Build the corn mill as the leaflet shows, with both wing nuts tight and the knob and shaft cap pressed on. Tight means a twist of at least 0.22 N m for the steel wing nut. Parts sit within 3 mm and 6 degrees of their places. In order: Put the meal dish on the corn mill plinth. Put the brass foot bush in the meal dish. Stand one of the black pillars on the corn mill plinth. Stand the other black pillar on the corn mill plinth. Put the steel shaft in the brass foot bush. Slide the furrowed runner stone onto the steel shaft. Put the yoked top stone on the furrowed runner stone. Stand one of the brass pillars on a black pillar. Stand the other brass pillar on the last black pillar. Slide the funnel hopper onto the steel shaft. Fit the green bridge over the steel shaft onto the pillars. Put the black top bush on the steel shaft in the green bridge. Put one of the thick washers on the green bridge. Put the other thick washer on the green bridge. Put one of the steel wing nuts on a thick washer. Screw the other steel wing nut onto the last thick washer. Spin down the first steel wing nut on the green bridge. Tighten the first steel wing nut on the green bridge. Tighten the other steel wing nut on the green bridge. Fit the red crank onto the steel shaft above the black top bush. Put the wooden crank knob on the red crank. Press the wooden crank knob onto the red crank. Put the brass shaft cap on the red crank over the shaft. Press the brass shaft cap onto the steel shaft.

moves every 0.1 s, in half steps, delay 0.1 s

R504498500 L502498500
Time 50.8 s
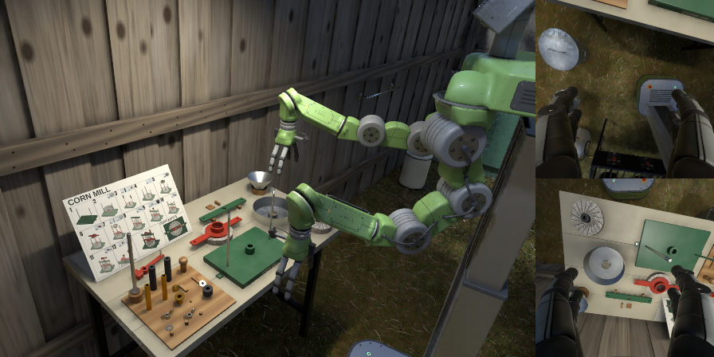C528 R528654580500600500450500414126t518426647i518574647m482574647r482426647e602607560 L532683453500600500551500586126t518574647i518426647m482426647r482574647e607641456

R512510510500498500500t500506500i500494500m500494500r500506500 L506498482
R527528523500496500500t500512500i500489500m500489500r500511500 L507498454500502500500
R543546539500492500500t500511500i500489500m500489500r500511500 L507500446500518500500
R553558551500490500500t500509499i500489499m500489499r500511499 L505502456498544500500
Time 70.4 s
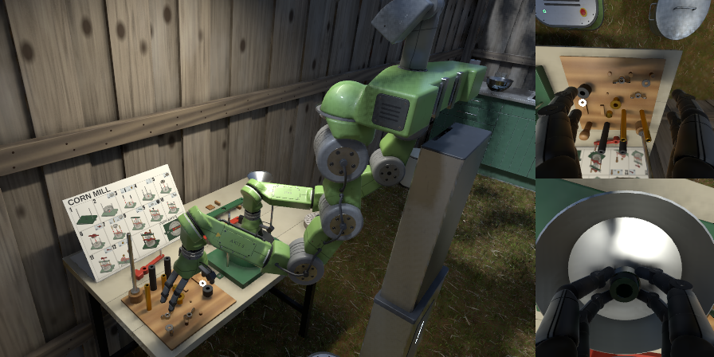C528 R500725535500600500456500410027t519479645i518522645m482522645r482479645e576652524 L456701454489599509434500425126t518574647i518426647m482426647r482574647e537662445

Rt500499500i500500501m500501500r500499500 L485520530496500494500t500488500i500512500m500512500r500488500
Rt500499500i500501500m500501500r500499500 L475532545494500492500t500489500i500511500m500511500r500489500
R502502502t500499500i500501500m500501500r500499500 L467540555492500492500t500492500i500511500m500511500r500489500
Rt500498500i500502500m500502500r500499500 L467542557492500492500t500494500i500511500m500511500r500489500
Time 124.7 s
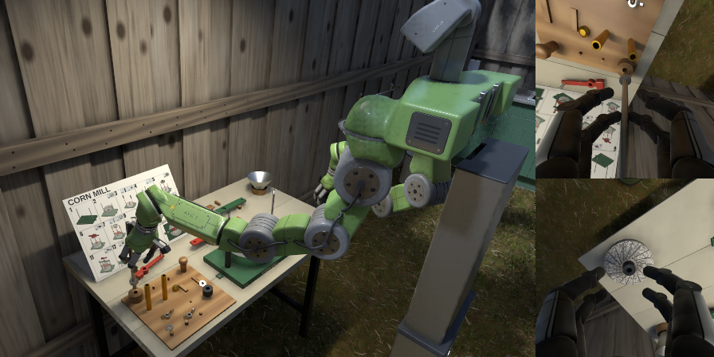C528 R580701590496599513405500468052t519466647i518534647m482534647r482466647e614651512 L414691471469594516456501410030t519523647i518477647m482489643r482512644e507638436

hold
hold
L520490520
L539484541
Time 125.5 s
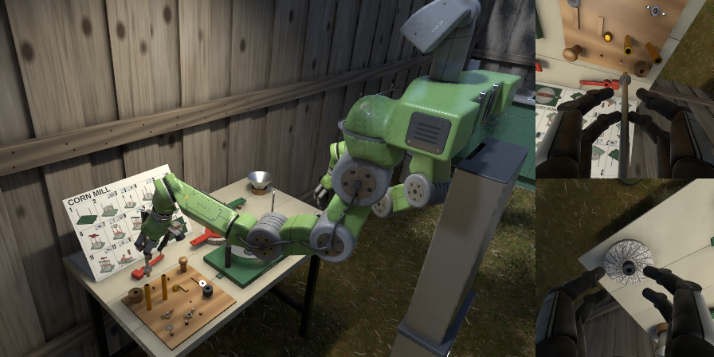C528 R580701590496599513405500468052t519466647i518534647m482534647r482466647e614651512 L424686483469594516456500410030t519523647i518477647m482489643r482512644e513639440

L566474577e527502529
L568474576e525496529
L568474574e525492529
L568474574e519492532
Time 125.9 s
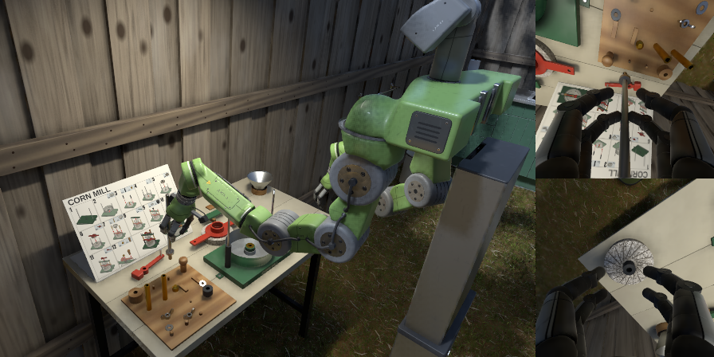C528 R580701590496599513405500468052t519466647i518534647m482534647r482466647e614650512 L439681499469594516456500410030t519523647i518477647m482489643r482512644e520640446

L568474574
L568472574
L568472574
L568474572
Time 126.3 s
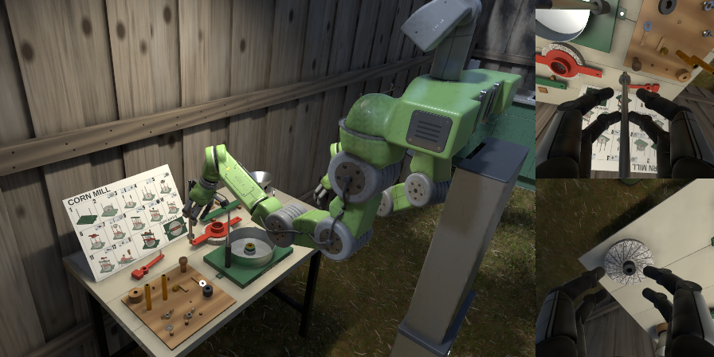C528 R580701590496599513405500468052t519466647i518534647m482534647r482466647e614650512 L453676516469594515456500410030t519523647i518477647m482489643r482512644e525638452

L570478568
L575484564
L585494550
L593504536
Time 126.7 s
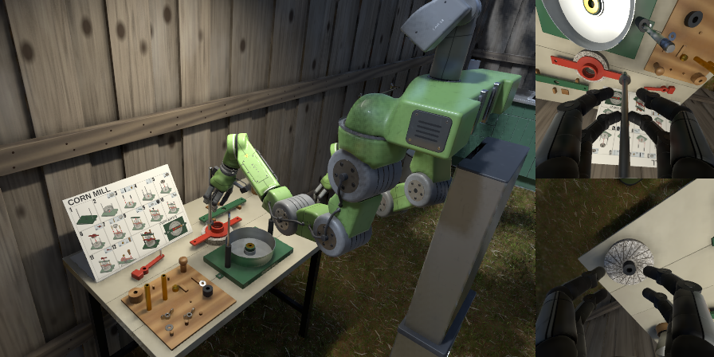C528 R580701590496599513405500468052t519466647i518534647m482534647r482466647e614650512 L468672531469594515456500410030t519523647i518477647m482489643r482512644e529635460

L596518516
L596528498
L594534486
L588534482
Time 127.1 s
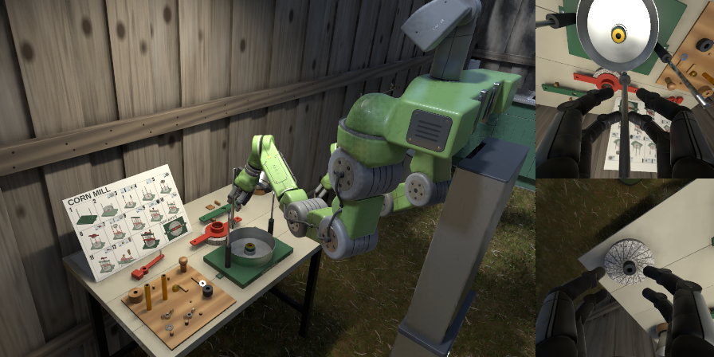C528 R580701590496599513405500468052t519466647i518534647m482534647r482466647e614650512 L489676536469594516456500410030t519523647i518477647m482489643r482512644e539638458

L568528482
L544520487
L522508493
hold
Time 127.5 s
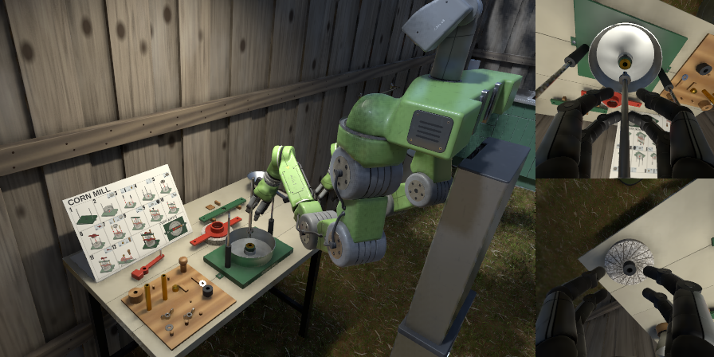C528 R580701590496599513405500468052t519466647i518534647m482534647r482466647e614650512 L504682534469594516456500410030t519523647i518477647m482489643r482512644e546642452

hold
hold
hold
hold
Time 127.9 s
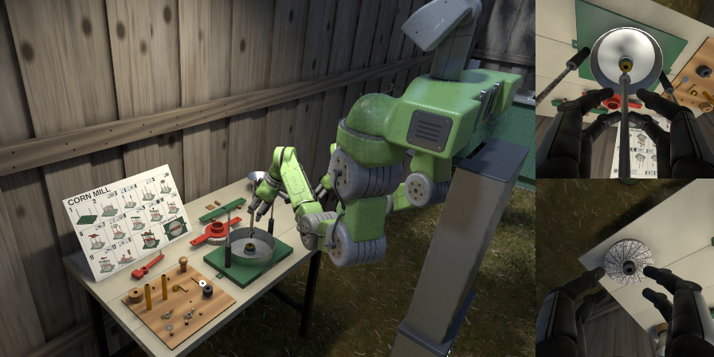C528 R580701590496599513405500468052t519466647i518534647m482534647r482466647e614650512 L504682534469594516456501410030t519523647i518477647m482489643r482512644e546642452

hold
hold
L500498498
L498500496
hold
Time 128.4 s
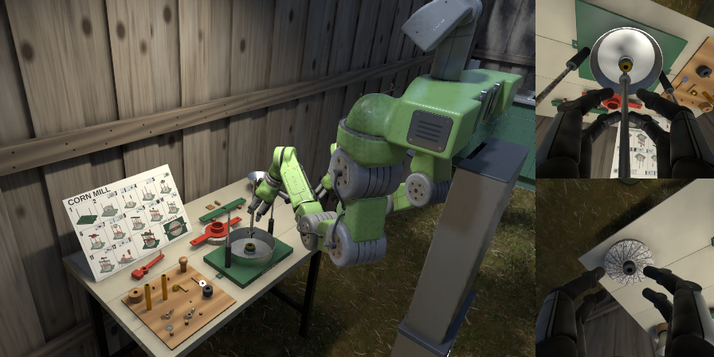C528 R580701590496599513405500468052t519466647i518534647m482534647r482466647e614650512 L504682534469594516456501410030t519523647i518477647m482489643r482512644e546642452

hold
hold
L504510496
L508522494498500500500
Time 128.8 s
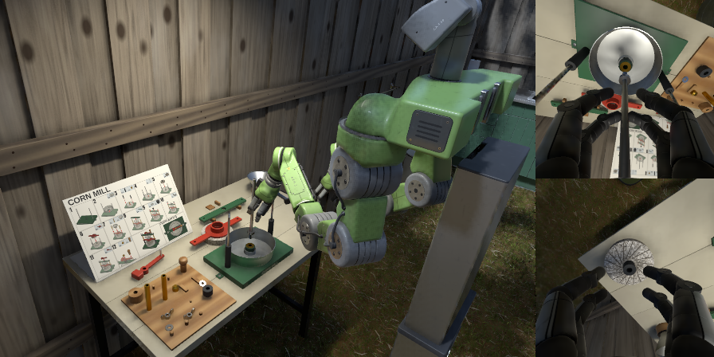C528 R580701590496599513405500468052t519466647i518534647m482534647r482466647e614650512 L504683533469594516456501410030t519523647i518477647m482489643r482512644e546642452

L508522492
L504516494
L500516496
L496514500
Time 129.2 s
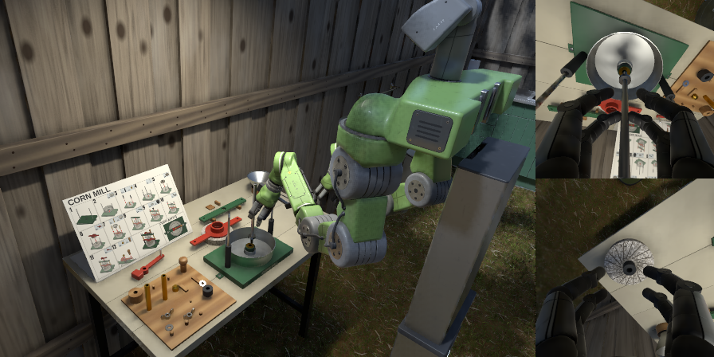C528 R580701590496599513405500468052t519466647i518534647m482534647r482466647e614650512 L505687532469594515456499410030t519523647i518477647m482489643r482512644e547643451

L492514502
L492514500
L498512498
L502508496
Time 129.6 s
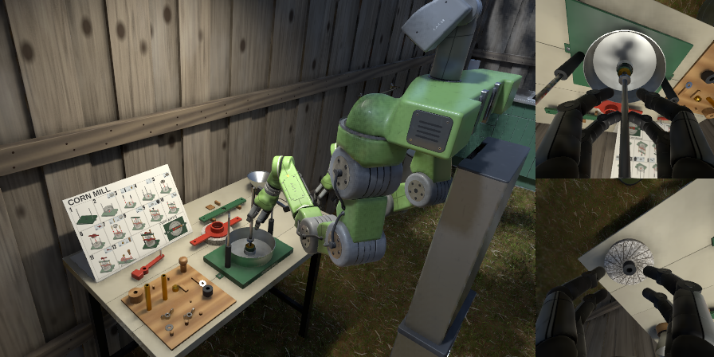C528 R580701590496599513405500468052t519466647i518534647m482534647r482466647e614650512 L504691533469594515456499410030t519523647i518477647m482489643r482512644e546644451

L504504496
hold
hold
hold
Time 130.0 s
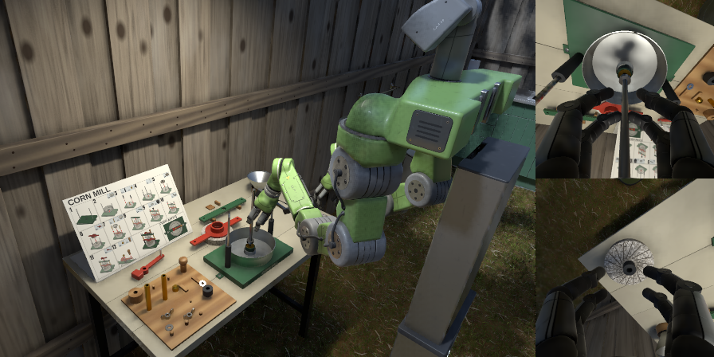C528 R580701590496599513405500468052t519466647i518534647m482534647r482466647e614650512 L504693533469594515456500410030t519523647i518477647m482489643r482512644e546645451

L500506498
L500516498
L500518496
L500516496
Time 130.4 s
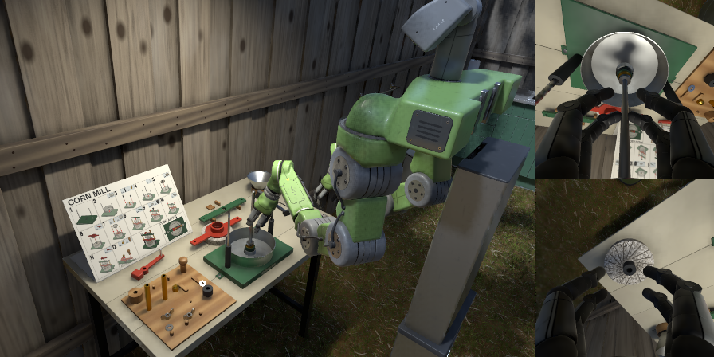C528 R580701590496599513405500468052t519466647i518534647m482534647r482466647e614650512 L504695533469594515456500410030t519523647i518477647m482489643r482512644e546645451

hold
L502502498
L502500498
hold
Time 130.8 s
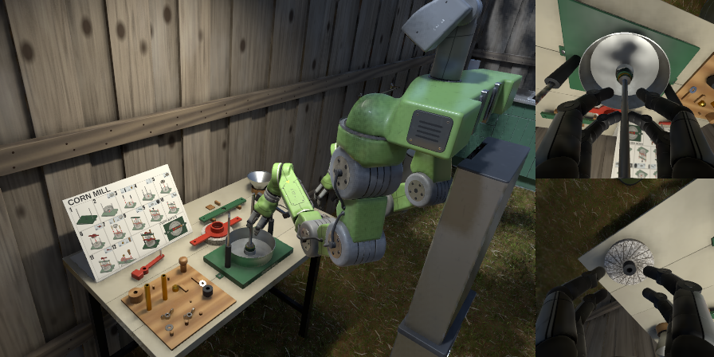C528 R580701590496599513405500468052t519466647i518534647m482534647r482466647e614650512 L504697533469594515456500410030t519523647i518477647m482489643r482512643e547646450

Lm500493499r500506499
hold
Lm500493498r500507498
Lm500491500r500509500
Lm500492503r500508503
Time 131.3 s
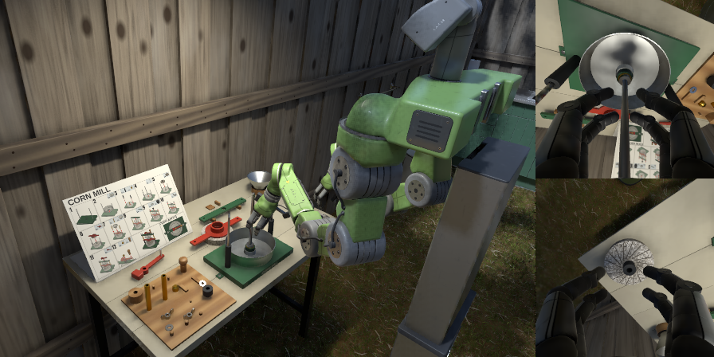C528 R580701590496599513405500468052t519466647i518534647m482534647r482466647e614650512 L504697533469594515456500410030t519523647i518477647m482484642r482516642e547646450

Lm500497503r500504503
L500500498m500500503r500500503
Lm500500503r500499502
hold
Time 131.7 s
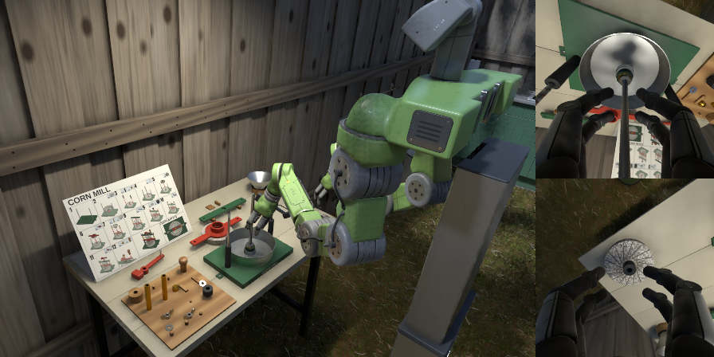C528 R580701590496599513405500468052t519466647i518534647m482534647r482466647e614650512 L504697533469594515456500410030t519523647i518477647m482478644r482523645e547646450

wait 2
Rt499496500i500504500m500503500r500497500
Rt499479501i500521501m500521501r500479501
Rt500456495i500546495m500544495r500456495
Rt500444484i500555487m500559484r500441484
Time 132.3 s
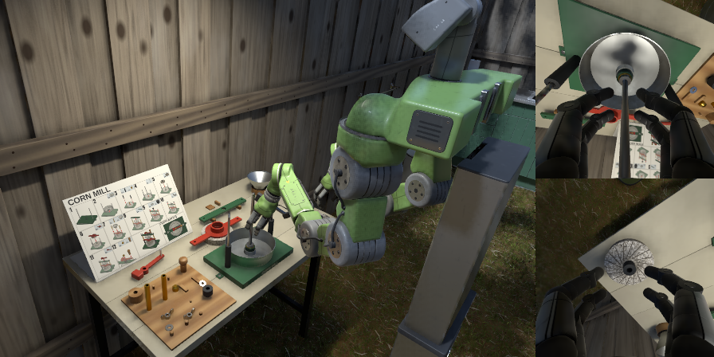C528 R580701590496599513405500468063t518460647i518539647m482539647r482461648e614650512 L504697533469594515456500410030t519523647i518477647m482477647r482523646e547646450

Rt500454480i500548481m500547482r500453482
Rt500474484i500530484m500530484r500470484
hold
Ri500505496m500505496r500495496
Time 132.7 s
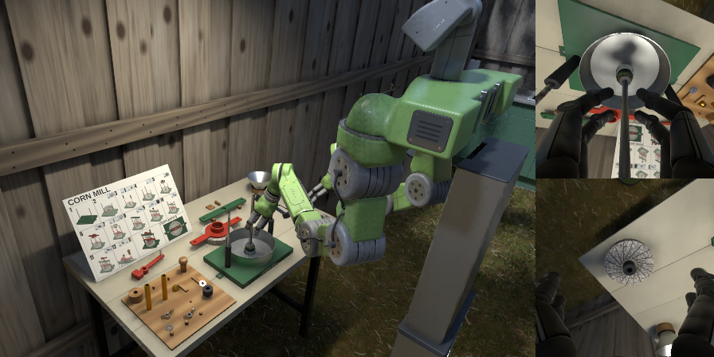C528 R580701590496599513405500468126t518408634i518597632m482597632r482402632e614650512 L504697533469594515456500410030t519523647i518477647m482477647r482523646e547646450

Rt500493494
hold
hold
R496520500508500502500t500506504i500494504m500494504r500506504 L512490492
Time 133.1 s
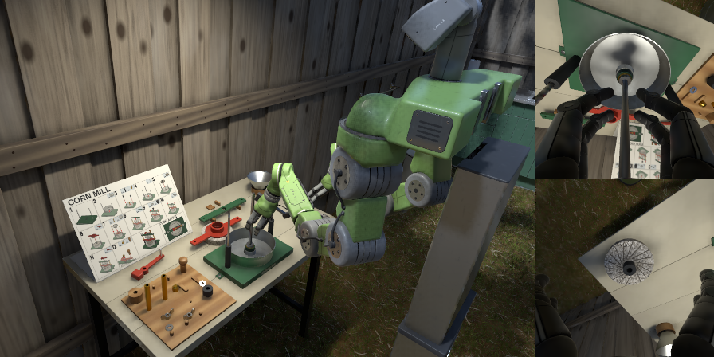C528 R580701590496599513405500468126t518399628i518601630m482602629r482398629e614650512 L504697533469594515456500410030t519523647i518477647m482477647r482523646e547646450

R490542504516500506500t500512509i500488508m500488508r500512508 L528482483
R486558504522500507500i500487509m500487509r500513509e506516480 L545486471e517512472
R486562504524500509500t500511509i500489508m500488508r500512508 L555492457
R488552502522500507500t500512509i500491506m500491506r500509506 L534490433498498498500
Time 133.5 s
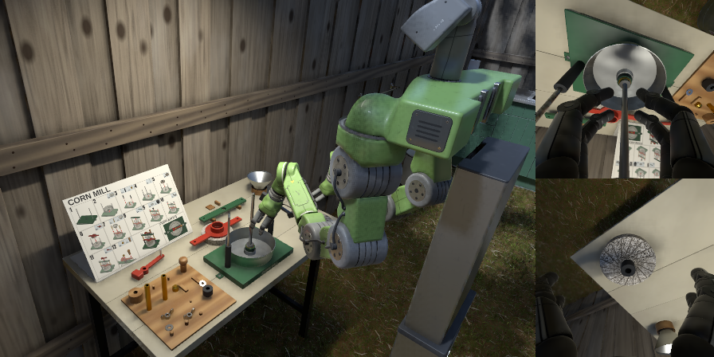C528 R578709592493597522405500468126t518408635i518591636m482592635r482407635e615653508 L509695530469594515456500410030t519523647i518477647m482477647r482523646e549647447

R492534502516500506500t500506504i500492505m500492505r500508505 L504482412498494496500
R496516500t500505503m500493504r500507504 L474480403498492494500
Ri500492503m500493503r500507503 L456478403496492492500
Rt500511504i500479507m500481507r500519507 L442476409496492492500
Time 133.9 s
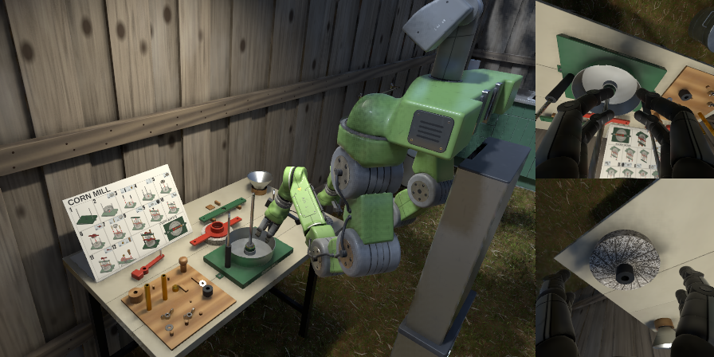C528 R576717593489594532405500468126t518418642i518582642m482582642r482417642e617656503 L512692514471595514459500409030t519523647i518477647m482477647r482523646e552648433

Rt500501501i500499500m500499501r500501501 L432476418498492494500
Rt500509504i500490504m500489505r500511505 L424476424496492496500
Rt500496498i500510496m500509497r500492497 L418476428496492496500
Rm500506497 L416476432496492494500
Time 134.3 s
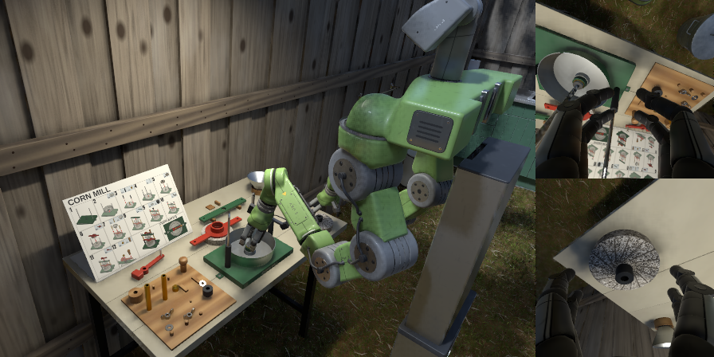C528 R576717593489594532405500468126t518423645i518573646m482574646r482426646e617656503 L498687496475596511463501407030t519523647i518477647m482477647r482523646e553647426

L416476434498492494500
L414474434498492496500
Rt500499500 L414474434496492496500
Ri500501500 L416474434496492496500e452492517
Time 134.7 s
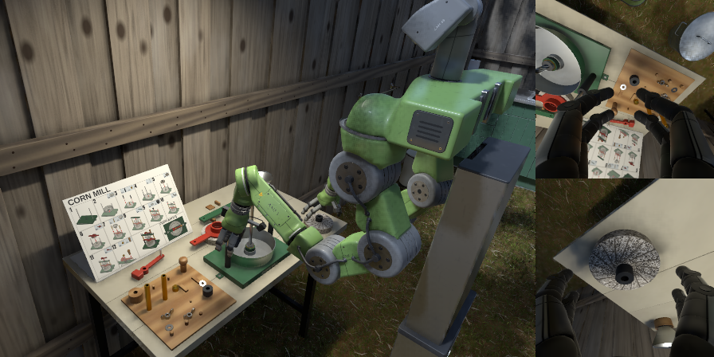C528 R576717593489594532405500468126t518421643i518579643m482579643r482421643e617656503 L480682482479597508469501405030t519523647i518477647m482477647r482523646e548645427

L416474434498492496500
L416476434498492496500
L416474434496492496500
L419474436496492496500
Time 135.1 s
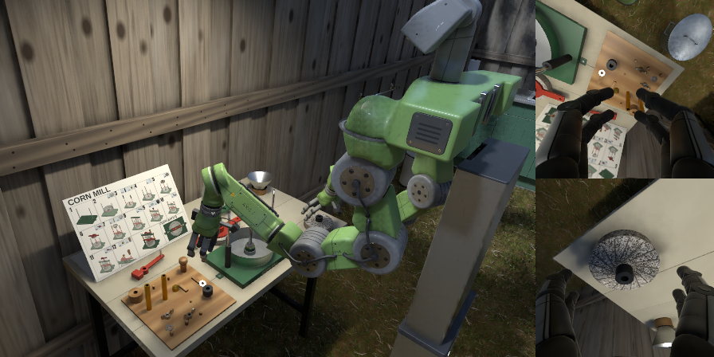C528 R576717593489594532405500468126t518420643i518580643m482580643r482421643e617656503 L462677467483598506474501403030t519523647i518477647m482477647r482523646e537642430

L423476440498492496500
L441482453498494498500
L461486467
L482492482498498500500
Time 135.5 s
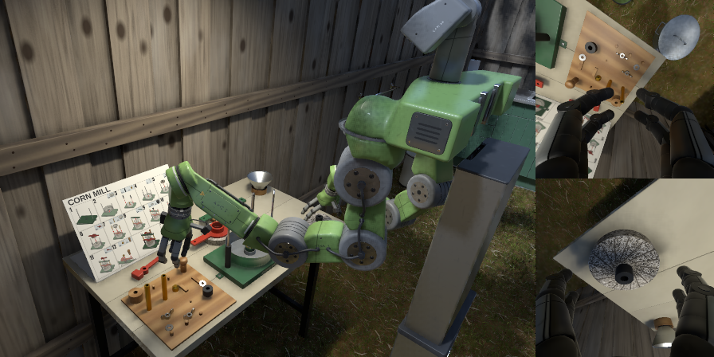C528 R576717593489594532405500468126t518420643i518580643m482580643r482421643e617656503 L446672455487599504479501402030t519523647i518477647m482477647r482523646e523636431

hold
hold
hold
L502498500
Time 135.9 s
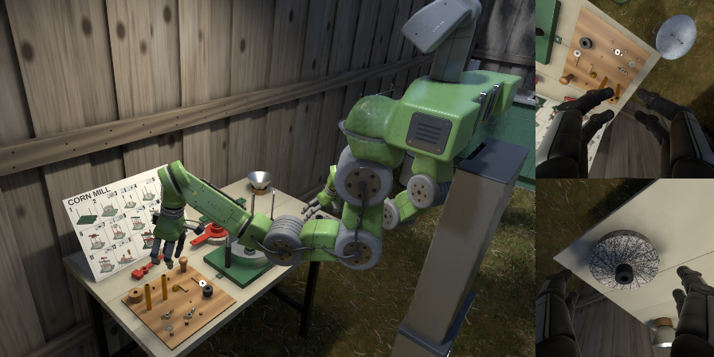C528 R576717593489594533405500468126t518420643i518580643m482580643r482421643e617656503 L443671453487599503480500402030t519523647i518477647m482477647r482523646e521635430

hold
L502498500
hold
hold
R502520500 L502498500
